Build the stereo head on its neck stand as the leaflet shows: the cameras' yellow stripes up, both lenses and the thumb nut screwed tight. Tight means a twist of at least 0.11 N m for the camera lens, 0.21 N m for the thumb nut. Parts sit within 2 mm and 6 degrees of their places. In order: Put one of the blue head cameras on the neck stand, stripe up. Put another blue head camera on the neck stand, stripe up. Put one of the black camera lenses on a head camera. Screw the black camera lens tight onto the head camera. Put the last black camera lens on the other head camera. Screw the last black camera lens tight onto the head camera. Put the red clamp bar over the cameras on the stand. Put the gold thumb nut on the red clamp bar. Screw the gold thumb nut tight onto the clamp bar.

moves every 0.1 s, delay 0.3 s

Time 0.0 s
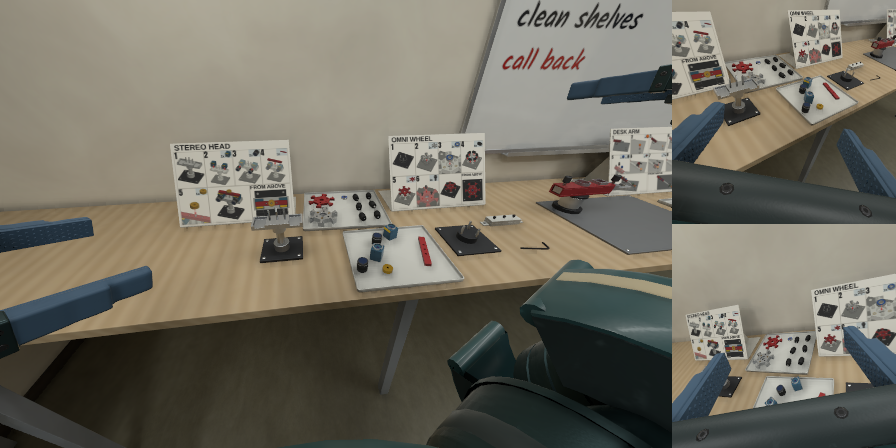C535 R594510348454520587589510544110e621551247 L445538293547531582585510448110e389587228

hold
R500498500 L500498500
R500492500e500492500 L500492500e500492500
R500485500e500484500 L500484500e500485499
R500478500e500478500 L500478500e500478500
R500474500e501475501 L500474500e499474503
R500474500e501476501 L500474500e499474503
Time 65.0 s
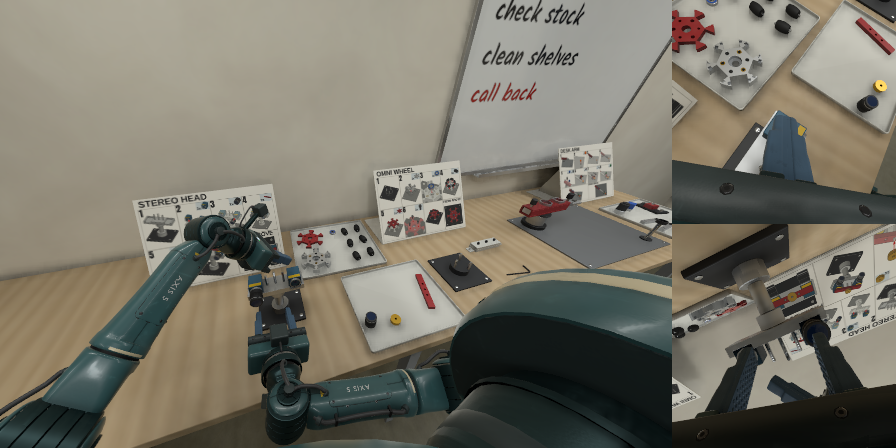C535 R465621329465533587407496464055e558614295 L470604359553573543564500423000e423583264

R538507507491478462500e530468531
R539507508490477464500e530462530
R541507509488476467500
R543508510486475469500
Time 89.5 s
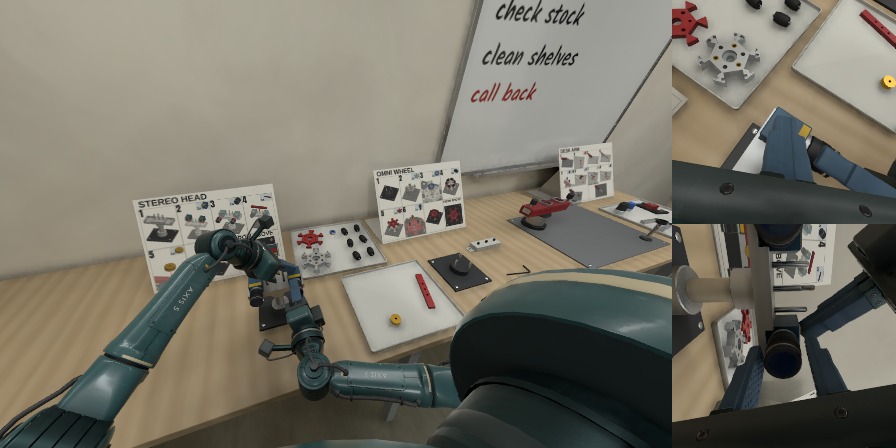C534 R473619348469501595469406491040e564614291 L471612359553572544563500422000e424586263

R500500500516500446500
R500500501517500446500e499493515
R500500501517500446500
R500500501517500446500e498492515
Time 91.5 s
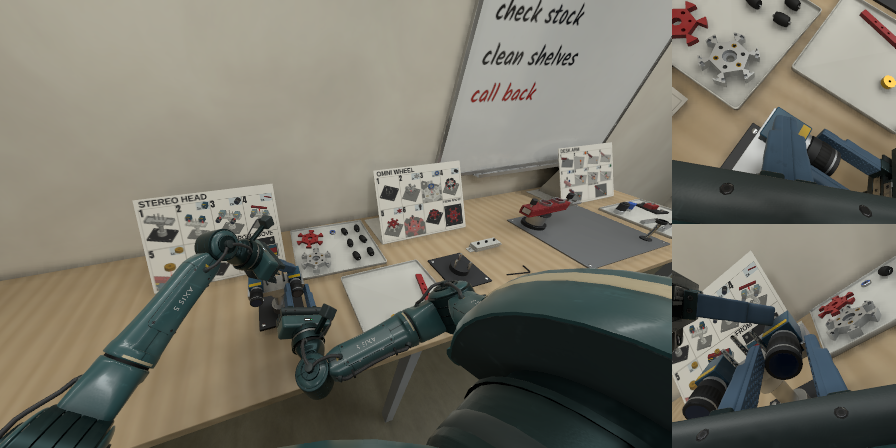C534 R473619348470501595592526529040e558597319 L471611359553572544563500422000e424586263

R500500501516501446500e490488512
R500501501516500446500
R500500500516500446500
R500500500516500446500e487485511
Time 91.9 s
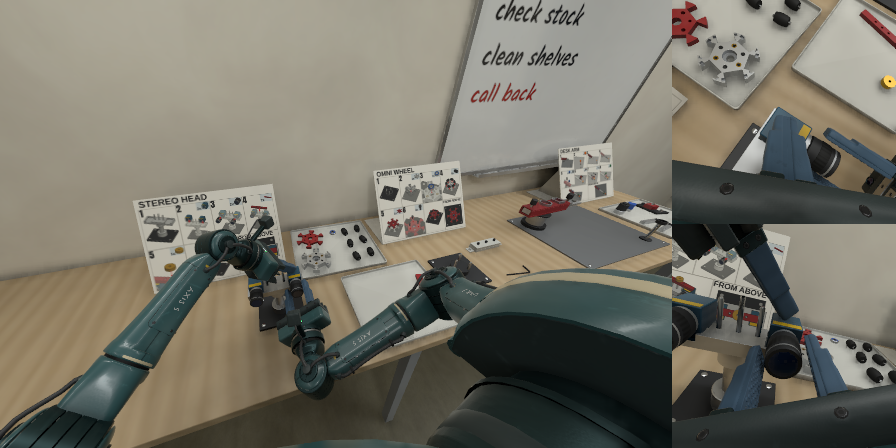C534 R474619349470501596574437523040e553591325 L471612359553572544563500422000e424586263

R499500500516500446500
R500500501516500450494
R500501501510500469500
R500501500503500489500
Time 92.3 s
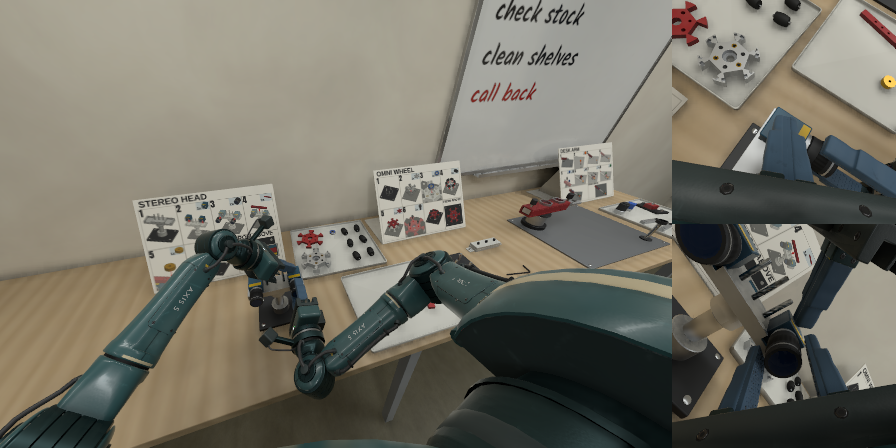C534 R474619348470501595504400502040e548585330 L471611359553572544563500422000e424586263

R500501500500500498494
hold
R500500501500500500494
hold
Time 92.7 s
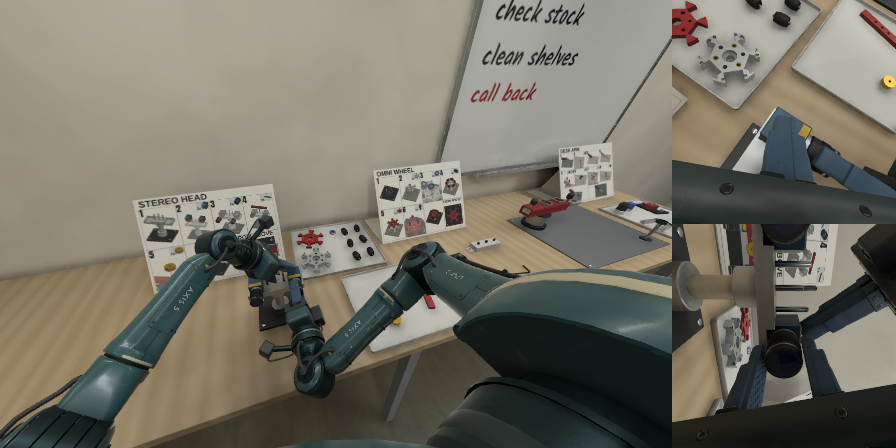C534 R474619348470501595476403493030e546583331 L471611359553572544563500422000e424586263

R500500501500500500494
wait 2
R500500501493500523500
R500500501486500545500
R500500501483500553500e512513491
R500500501483500554500
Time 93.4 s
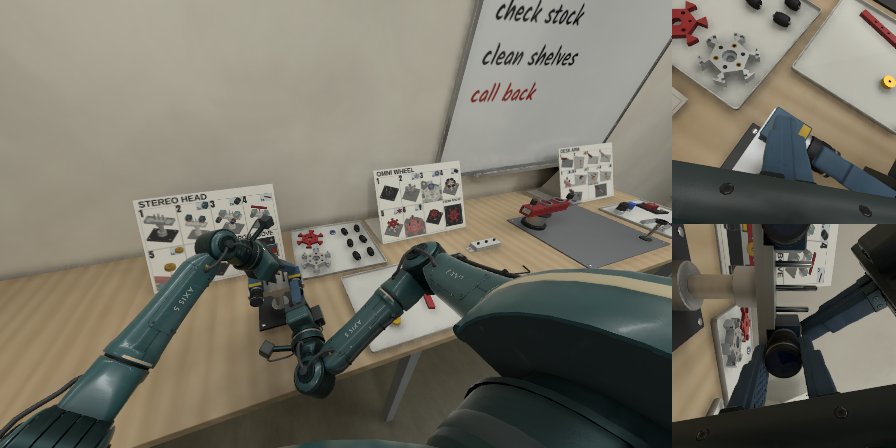C534 R474619349470501595479402494030e547584330 L471611359553572544563500422000e424586263

R500500501483500554500
R500500501483500554500
R500500501483500554500e509512489
R500500501483501554500
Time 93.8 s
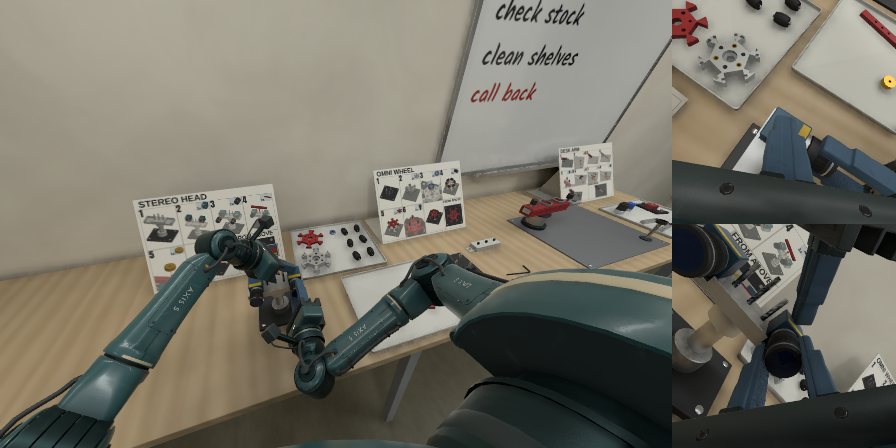C534 R474619348470501595546413516030e552588327 L471611359553572544563500422000e424586263

R500500501483501554500
R500500501484500554500e507511489
R500500501484500554500
R500500501483500554500
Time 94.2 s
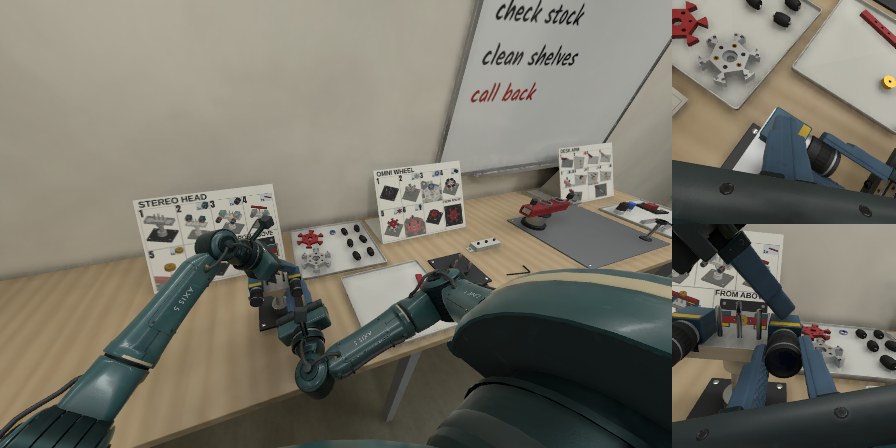C534 R473619348470501595593478530030e556594322 L471612359553572544563500422000e424586263

R500500501483501554500
R500500501483501554500e504509489
R501500501483500554500
R501500501483500554500
